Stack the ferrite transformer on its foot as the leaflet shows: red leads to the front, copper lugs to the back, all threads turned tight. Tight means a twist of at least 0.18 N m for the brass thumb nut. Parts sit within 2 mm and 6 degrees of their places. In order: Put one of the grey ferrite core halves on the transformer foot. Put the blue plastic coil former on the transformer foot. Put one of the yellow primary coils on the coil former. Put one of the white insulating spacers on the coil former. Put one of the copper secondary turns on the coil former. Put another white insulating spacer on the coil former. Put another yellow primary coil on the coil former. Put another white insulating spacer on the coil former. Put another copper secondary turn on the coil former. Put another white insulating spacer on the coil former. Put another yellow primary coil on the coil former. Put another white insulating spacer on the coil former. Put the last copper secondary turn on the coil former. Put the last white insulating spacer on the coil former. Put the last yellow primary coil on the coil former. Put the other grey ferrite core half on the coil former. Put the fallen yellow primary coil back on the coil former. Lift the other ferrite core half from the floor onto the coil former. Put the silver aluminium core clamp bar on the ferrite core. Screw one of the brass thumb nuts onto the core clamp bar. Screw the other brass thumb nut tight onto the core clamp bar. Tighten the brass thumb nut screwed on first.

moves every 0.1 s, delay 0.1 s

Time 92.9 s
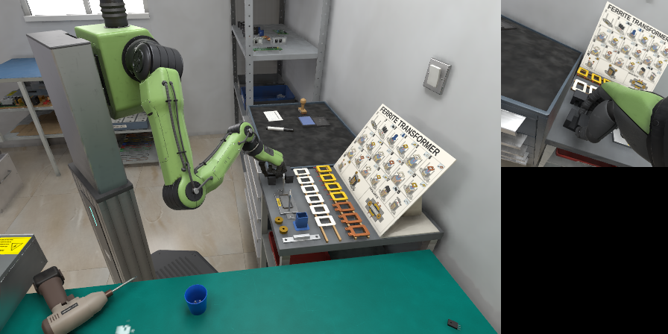C533 R513658485502599517600498499022t515528624i524565625m506566625r490539560e450624413

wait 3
R500492496499501499500
R502485492499501497500
R504487486498501496500
R504492482498501497500
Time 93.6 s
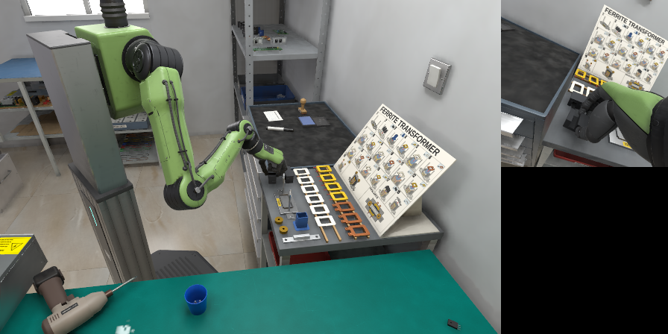C533 R513655483504599516600496498022t515528624i524565625m506566625r490539560e452622410

R503496488499501498500
R501498496
hold
hold
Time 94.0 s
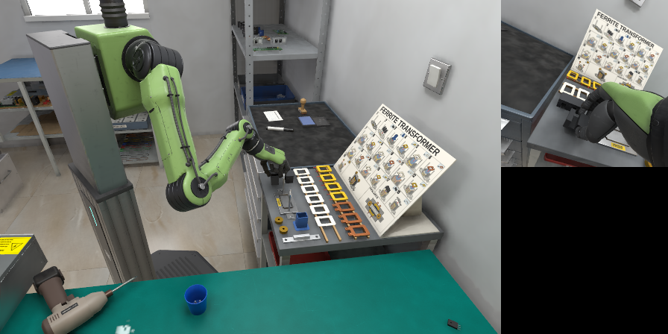C533 R515653478507599515600493497022t515528624i524565625m506566625r490539560e455616404

R500497500
R500490500e500492501
R500482500e500482501
R500476500e500477500
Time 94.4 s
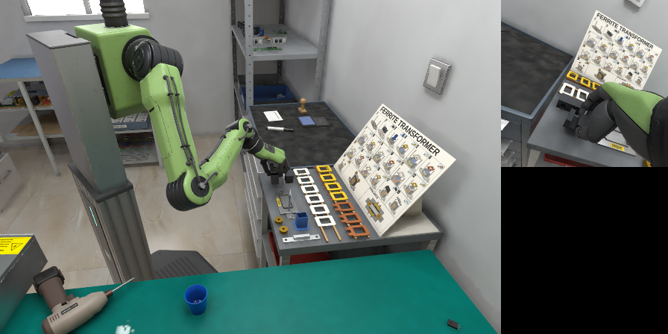C533 R515650478507599515600493497022t515528624i524565625m506566625r490539560e455613404

R499474500e501477500
R499475500e501477500
R500480500e499479500
R500489500e499487500
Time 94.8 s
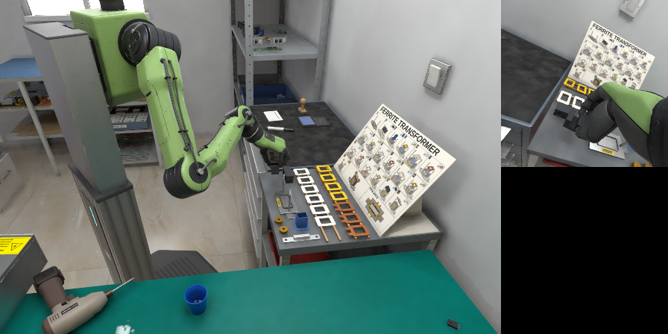C533 R515641478508599514600493497022t515528624i524565625m506566625r490539560e455605404

R500496500
hold
hold
hold
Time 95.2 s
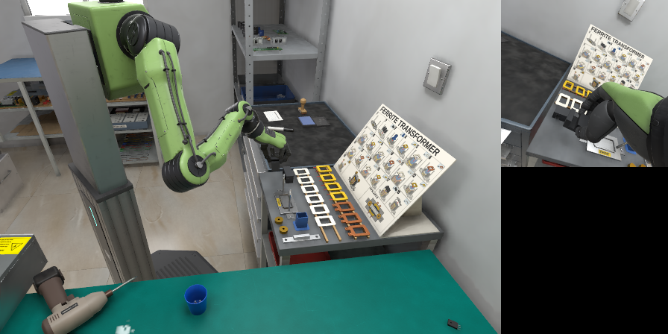C533 R515638478507599514600493497022t515528624i524565625m506566625r490539560e455601404

R499489500499500499500
R499479498498500497500
R502472491498500495500
R504470483499501493500
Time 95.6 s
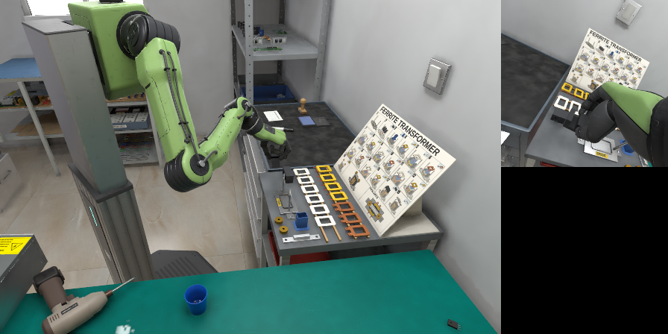C533 R515632477511599513599490497022t515528624i524565625m506566625r490539560e460597401

R504479481501499494500
R504489483502497497500
R504495485
R505496487499501500500
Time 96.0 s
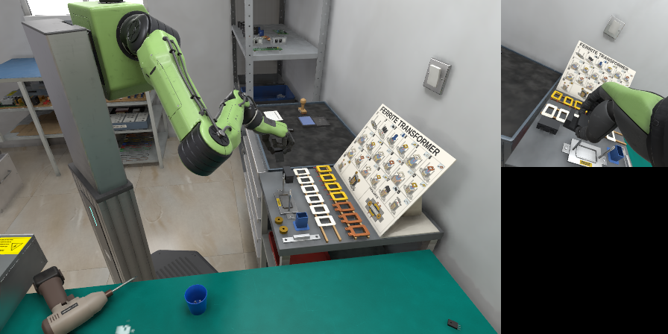C533 R517625469518597514598482499022t515528624i524565625m506566625r490539560e478566389

R505496491499501501500e553428519
R501498497499500502500e559423538
R498501502500499503500e547445542
R496504503499499503500e529469533
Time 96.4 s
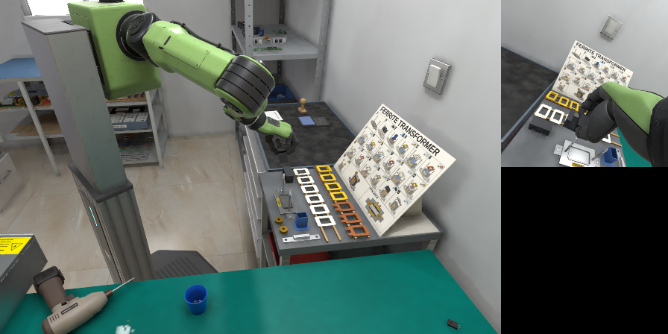C533 R519624467516598513599484499022t515528624i524565625m506566625r490539560e498539401

R499505489495502499500e509492511
R505506472490505496500e489515487
R508518466489504499500e478524475
R510533468492500504500e483518482
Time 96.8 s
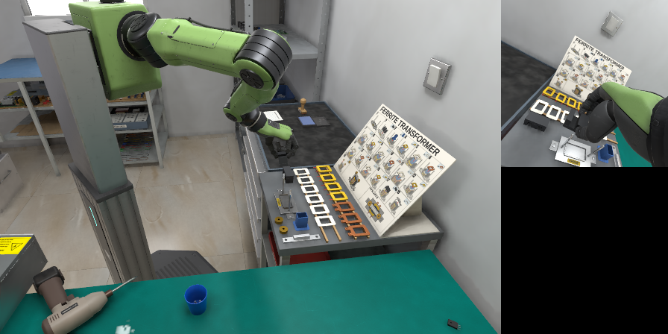C533 R520626460518598504598482497022t515528624i524565625m506565625r490539560e496541399

R509542478498496509500e486515487
R506542488504492512500
R502537494507491510500e474524481
R500530497508492506500e467533479
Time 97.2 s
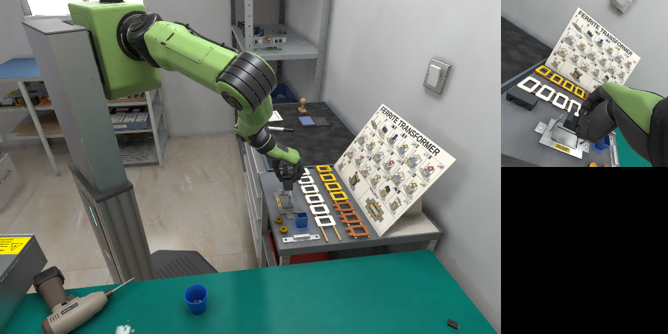C533 R523644451504600504600496505022t515528624i524565625m506566625r490539560e488549392

R499520500507494503500e470531484
R500511501504497500500e477523490
R501506502502499499500
hold
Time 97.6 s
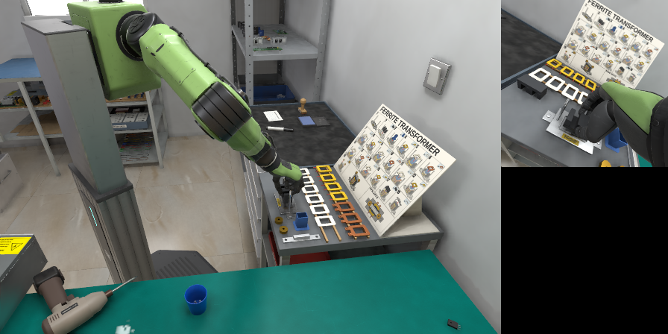C533 R523652451500599512599499512022t515528624i524565625m506566625r490539560e478559387

R500500501
R499500501
hold
hold
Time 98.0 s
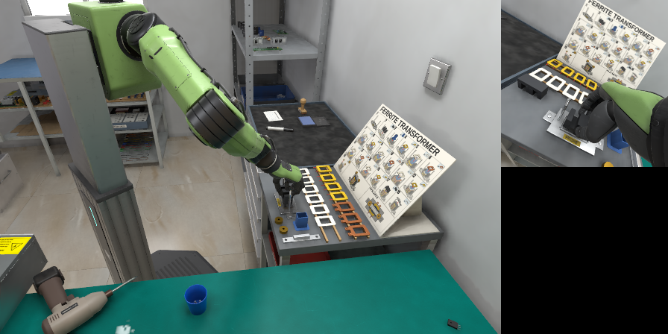C533 R523653451500599513599498512022t515528624i524565625m506565625r490539560e477561387

hold
R501501500502501501500
R501503499504501502500
R500504499
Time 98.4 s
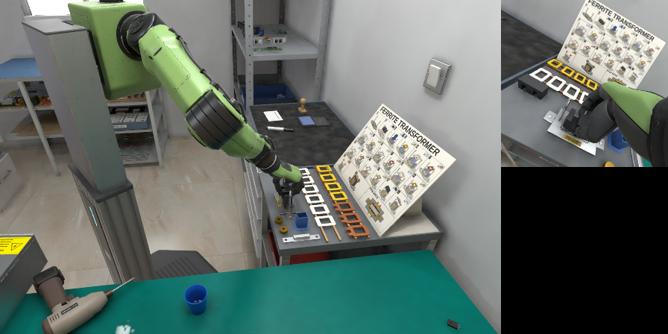C533 R523653451499599515599499511022t515528624i524565625m506566625r490539560e477560387

R500503500501500500500
R500502500
R500503500500500499500
R499504500
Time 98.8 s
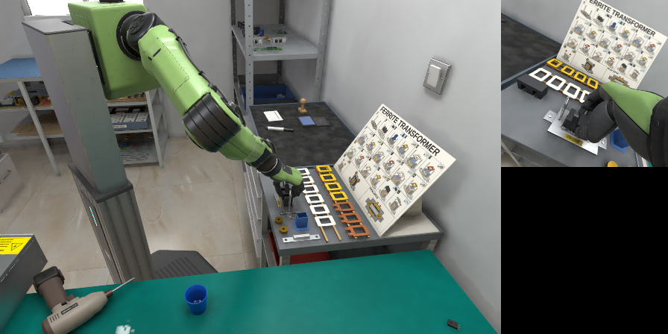C533 R523655451499599516599499511022t515528624i524565625m506566625r490539560e474563386

R499504500
R500502501501500500500
hold
hold
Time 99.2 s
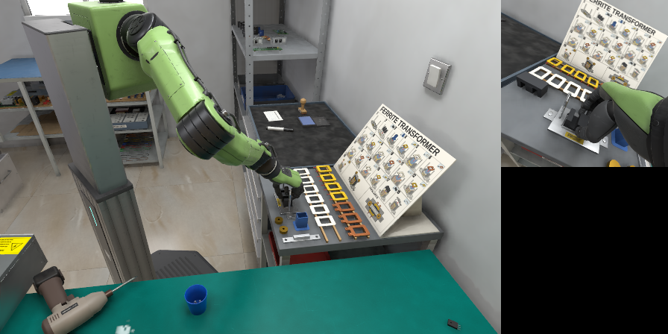C533 R523656451500598517599498511022t515528624i524565625m506565625r490539560e472566386

hold
R500500500t501509498i499495499m500497499r500499501
Rt501500500i500499500m500499500r500500499
Rt500499500i500502500m500502500r500501500
Rt500498500i500503500m500503500r500501500
Rt500497500i500504500m500504500
Rt500494500i500507500m500506500r500500501
